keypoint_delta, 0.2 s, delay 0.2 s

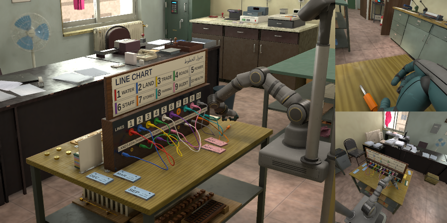R 345 885 2427, -1 85 53, 100 0 2, 16, tips 14 19 90, 14 59 91, 5 37 62. Base. Camera 942, 0 32 95, 100 1 0

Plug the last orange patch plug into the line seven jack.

R492533510505500502514500497t500499500i500500500m500500500 B500500500
